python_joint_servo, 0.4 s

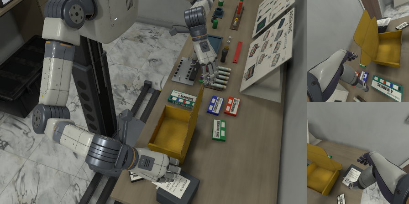R joints 15 43 16 92 77 -87 -2, 518 -398 259, -9 52 -85, 98 17 0, 81, tips 15 -1 124, 21 94 126, 4 95 125, -12 95 122, -28 96 107. L joints 49 37 -64 125 39 -79 39, 451 43 227, 0 1 -100, -80 59 1, 96, tips 15 12 123, 21 -106 124, 4 -106 125, -13 -107 122, -28 -104 102. Torso joints 818. Base. Camera 720 -780 986, -34 58 -74, 86 51 0
right.servo_j([0.260, 0.746, 0.279, 1.608, 1.343, -1.515, -0.038])
right.gripper.move(0.081)
right.move_thumb(0.015, -0.001, 0.124)
right.move_index(0.021, 0.094, 0.126)
right.move_middle(0.004, 0.095, 0.125)
right.move_ring(-0.012, 0.095, 0.122)
right.move_little(-0.028, 0.096, 0.107)
left.servo_j([0.853, 0.638, -1.111, 2.187, 0.683, -1.370, 0.686])
left.gripper.move(0.096)
left.move_thumb(0.015, 0.012, 0.123)
left.move_index(0.021, -0.106, 0.124)
left.move_middle(0.004, -0.106, 0.125)
left.move_ring(-0.013, -0.107, 0.122)
left.move_little(-0.028, -0.104, 0.102)
torso.move(0.818)
base.move(0.000, 0.000, 0.000)

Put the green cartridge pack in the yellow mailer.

right.servo_j([0.261, 0.746, 0.278, 1.605, 1.343, -1.515, -0.039])
right.gripper.move(0.054)
right.move_thumb(0.015, 0.012, 0.124)
right.move_index(0.021, 0.080, 0.125)
right.move_middle(0.004, 0.081, 0.125)
right.move_ring(-0.012, 0.081, 0.122)
right.move_little(-0.027, 0.083, 0.109)
left.servo_j([0.979, 0.632, -1.087, 1.783, 1.100, -1.118, 0.039])
